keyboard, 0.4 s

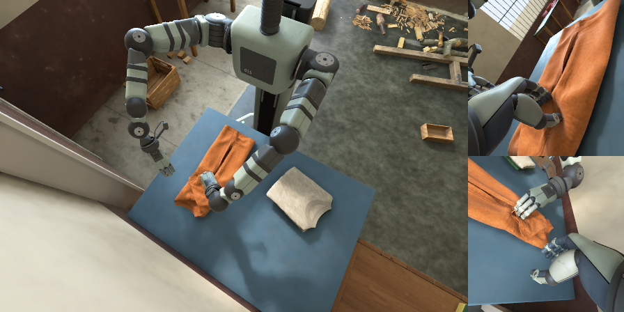R -300 831 296, -1 100 0, 52 0 -86, 36, tips 13 15 104, 18 63 106, 3 64 105, -11 64 102. L -132 898 247, -7 99 13, 47 15 -87, 33, tips 12 -15 104, 18 -61 106, 3 -61 106, -11 -62 102. Base. Camera 1748, -4 93 37, 100 5 0

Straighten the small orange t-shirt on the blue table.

L> a2 w4 k1 l1 z14 thumb 1 5 0 index 0 -3 -1 middle 0 -4 0 ring 1 -3 0
